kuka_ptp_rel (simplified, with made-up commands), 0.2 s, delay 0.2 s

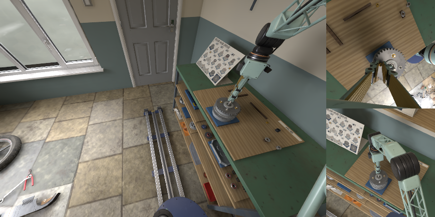R joints -32 38 90 2 62 95, 683 416 149, -16 -7 -98, -89 -42 18, 13. Torso joints 42. Camera 25 272 647, 38 52 -77, 81 -59 0

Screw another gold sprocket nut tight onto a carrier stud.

PTP_REL {A1 0.09, A2 0.17, A3 -0.33, A4 0.18, A5 0.62, A6 13.44}
GRIP(11.3)
